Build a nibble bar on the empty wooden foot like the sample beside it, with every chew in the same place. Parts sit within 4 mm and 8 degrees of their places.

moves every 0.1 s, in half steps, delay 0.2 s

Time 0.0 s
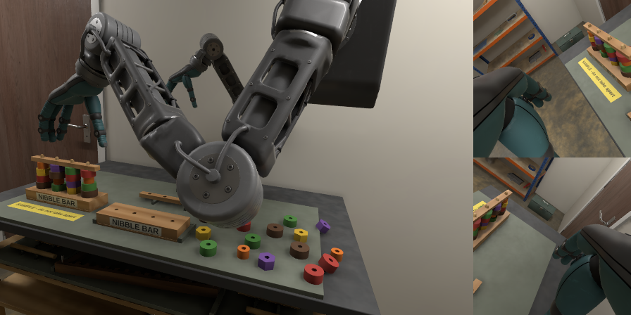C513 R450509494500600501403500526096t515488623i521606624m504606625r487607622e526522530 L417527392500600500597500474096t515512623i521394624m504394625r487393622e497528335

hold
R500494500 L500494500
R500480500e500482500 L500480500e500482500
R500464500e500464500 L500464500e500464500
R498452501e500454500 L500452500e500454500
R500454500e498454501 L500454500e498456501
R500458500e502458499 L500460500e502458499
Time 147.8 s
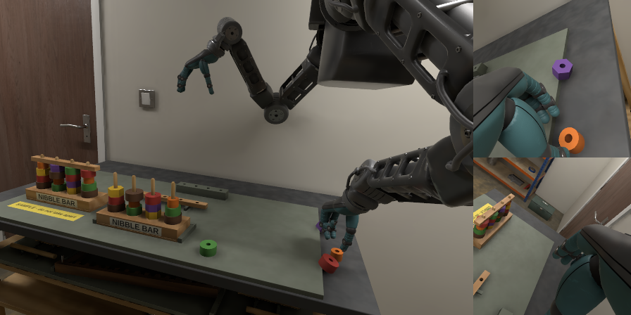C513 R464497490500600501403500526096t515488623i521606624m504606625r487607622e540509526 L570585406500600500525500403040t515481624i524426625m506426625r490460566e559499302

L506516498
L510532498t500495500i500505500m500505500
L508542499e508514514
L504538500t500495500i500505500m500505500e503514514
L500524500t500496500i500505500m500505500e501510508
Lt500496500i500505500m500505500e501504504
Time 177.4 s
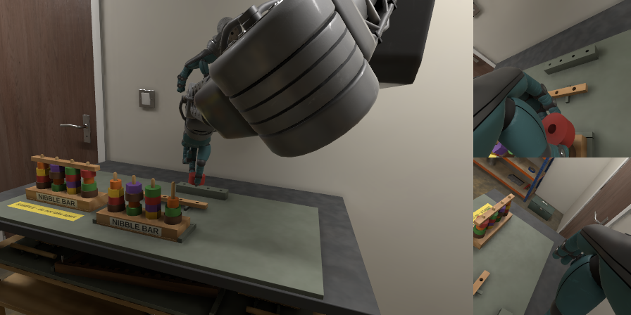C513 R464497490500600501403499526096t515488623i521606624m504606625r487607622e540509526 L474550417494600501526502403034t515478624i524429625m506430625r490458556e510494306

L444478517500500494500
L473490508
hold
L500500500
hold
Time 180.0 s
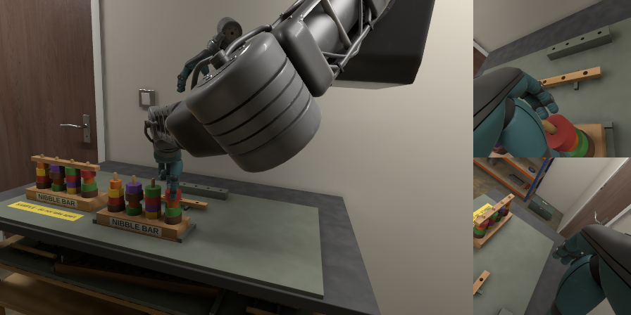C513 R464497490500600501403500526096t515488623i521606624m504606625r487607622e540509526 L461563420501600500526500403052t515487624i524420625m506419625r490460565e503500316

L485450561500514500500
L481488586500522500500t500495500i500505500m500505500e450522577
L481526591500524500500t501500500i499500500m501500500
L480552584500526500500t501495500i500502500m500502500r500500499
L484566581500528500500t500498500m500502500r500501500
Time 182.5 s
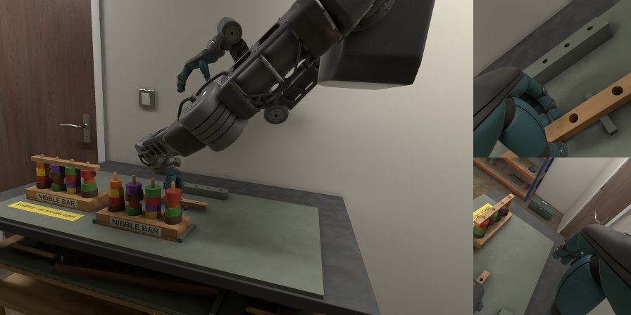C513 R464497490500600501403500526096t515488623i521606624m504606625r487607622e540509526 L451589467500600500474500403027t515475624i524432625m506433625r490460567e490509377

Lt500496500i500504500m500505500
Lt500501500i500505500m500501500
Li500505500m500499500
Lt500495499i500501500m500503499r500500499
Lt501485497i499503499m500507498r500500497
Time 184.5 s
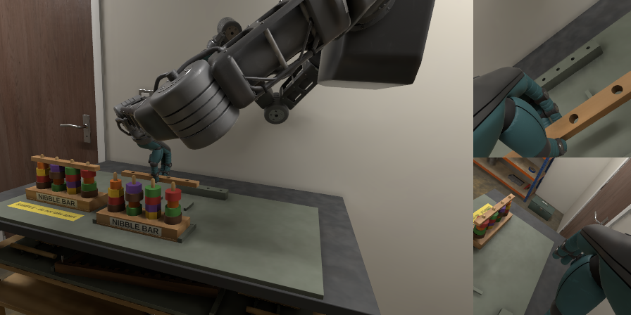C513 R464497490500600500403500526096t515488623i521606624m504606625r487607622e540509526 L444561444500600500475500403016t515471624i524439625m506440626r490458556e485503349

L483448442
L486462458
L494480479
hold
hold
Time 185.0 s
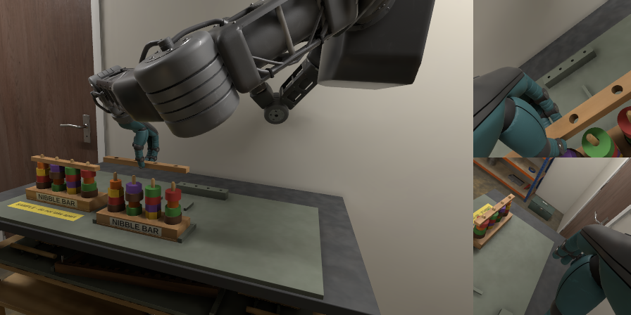C513 R464497490500600500403500526096t515488623i521606624m504606625r487607622e540509526 L440547428500600500475500403016t515471624i524439625m506440626r490458556e485496335

hold
L500516500498502501500
L499532498498504501500
L499538498
L497532499
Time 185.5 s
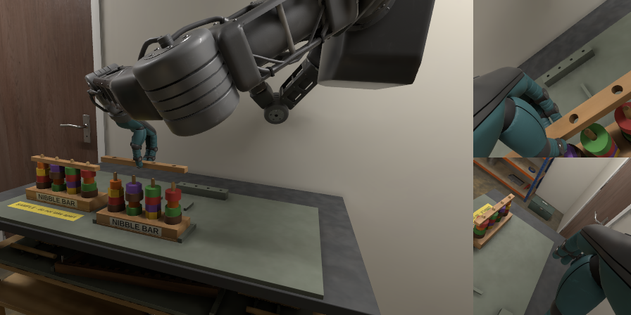C513 R464497490500600501403500526096t515488623i521606624m504606625r487607622e540509526 L440548427500600499474499404016t515471624i524439625m506440626r490458556e485496335

L500526500
L500522500
L502520499e500500500
L500522500
L499524498501502502500
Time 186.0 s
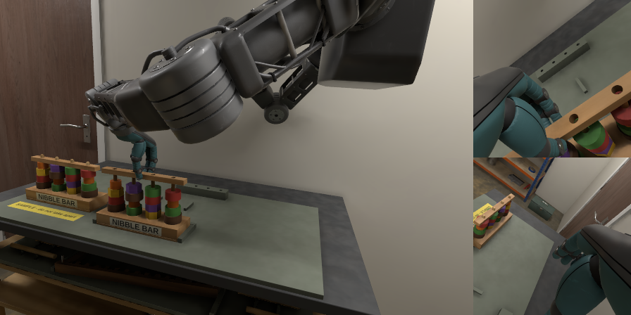C513 R464497490500600501403500526096t515488623i521606624m504606625r487607622e540509526 L439555427500600499473499404016t515471624i524439625m506440626r490458556e486498337

L502526499
L502516499
L500506500
hold
hold
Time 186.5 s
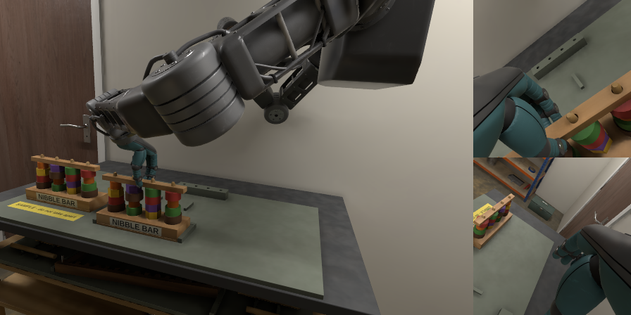C513 R464497490500600501403500526096t515488623i521606624m504606625r487607622e540509526 L439560426499600499472499404016t515471624i524439625m506440626r490458556e486499337

Lt500488497i499505498m500506497
Lt500499500i500501500m500501500
Lt500502500i500498500m500498500
Lt500504500i500496500m500496500
Lt500509500i500488500m500487500r500501503
Lt500511500i500486500m500485500r500501505
Lt500506500i500491500m500490500r500501507
Lt500501500m500497500r500501506
Lr500501505
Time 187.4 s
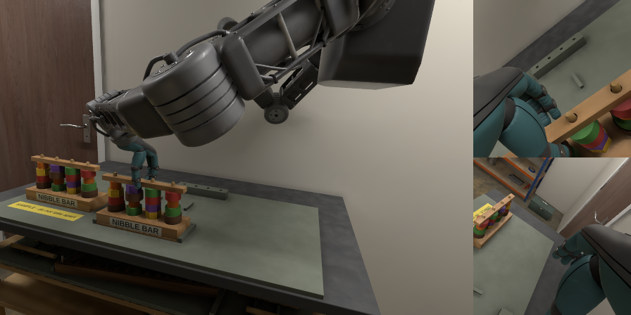C513 R464497490500600501403500526096t515488623i521606624m504606625r487607622e540509526 L440561426499600499472499404038t515481625i524428626m506427626r490459559e486500337

hold
hold
hold
L500486500
L500466500
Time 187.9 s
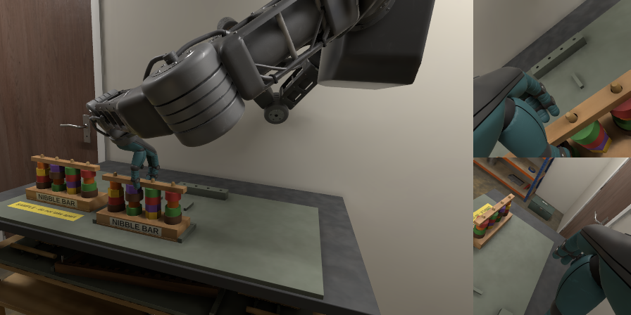C513 R464497490500600501403500526096t515488623i521606624m504606625r487607622e540509526 L440561426499600499472499404042t515482625i524425626m506424626r490460566e486500337

L496438495
L490412485
L478404464
L464414439
L464436432
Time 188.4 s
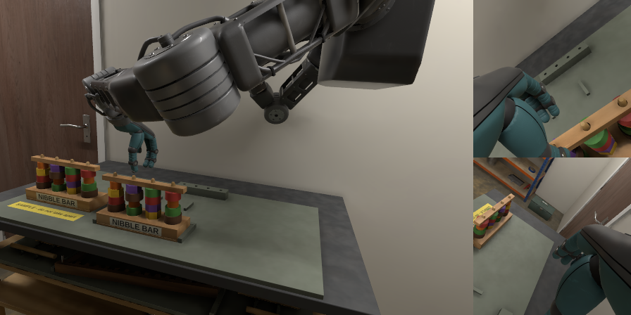C513 R464497490500600500403500526096t515488623i521606624m504606625r487607622e540509526 L438546424499600499472499404042t515482625i524425626m506424626r490460566e485496334

L468454444
L481474467
L492488484
hold
hold
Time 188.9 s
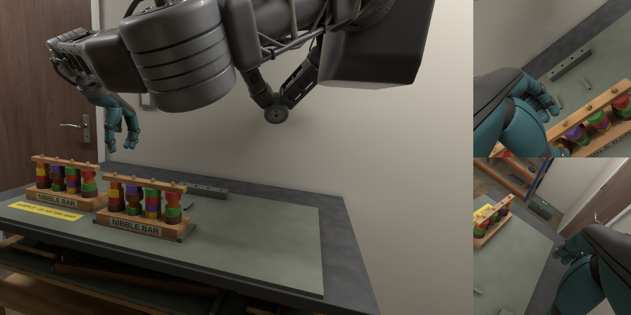C513 R464497490500600500403500526096t515488623i521606624m504606625r487607622e540509526 L431533411499600499472499404042t515482625i524425626m506424626r490460566e484489327

hold
hold
hold
hold
hold
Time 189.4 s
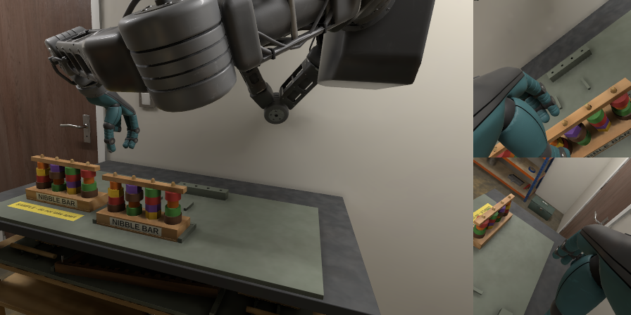C513 R464497490500600501403500526096t515488623i521606624m504606625r487607622e540509526 L431533411499600499472499404042t515482625i524425626m506424626r490460566e484489327

hold
hold
hold
hold
hold
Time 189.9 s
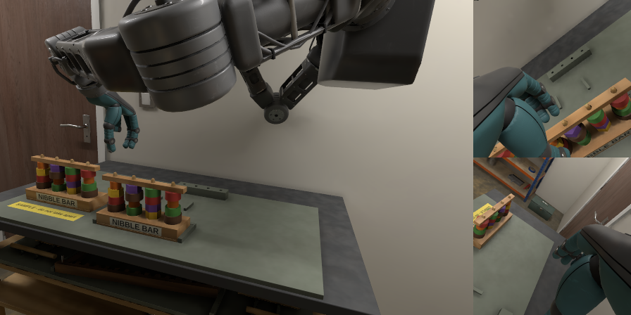C513 R464497490500600501403500526096t515488623i521606624m504606625r487607622e540509526 L431533411499600499472499404042t515482625i524425626m506424626r490460566e484489327

done
